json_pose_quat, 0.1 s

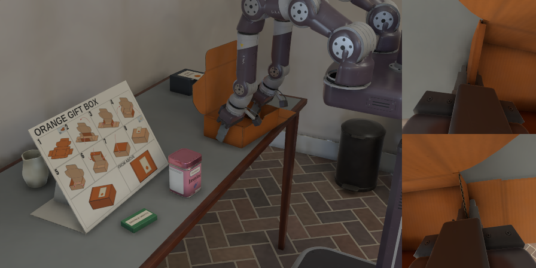R 469 -113 799, 43 -3 -90, -9 -100 -1, 7. L 480 120 800, 39 -5 -92, -14 -99 0, 14. Base. Camera -266 1573 1579, 45 -78 -43, -87 -50 0
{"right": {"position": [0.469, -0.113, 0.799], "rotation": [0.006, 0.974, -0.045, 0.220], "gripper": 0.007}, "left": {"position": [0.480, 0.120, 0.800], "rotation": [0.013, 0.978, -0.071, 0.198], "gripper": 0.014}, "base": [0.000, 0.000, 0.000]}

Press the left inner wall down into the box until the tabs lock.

{"right": {"position": [0.468, -0.114, 0.792], "rotation": [0.006, 0.975, -0.043, 0.219], "gripper": 0.000}, "left": {"position": [0.480, 0.120, 0.785], "rotation": [0.014, 0.974, -0.071, 0.215]}}
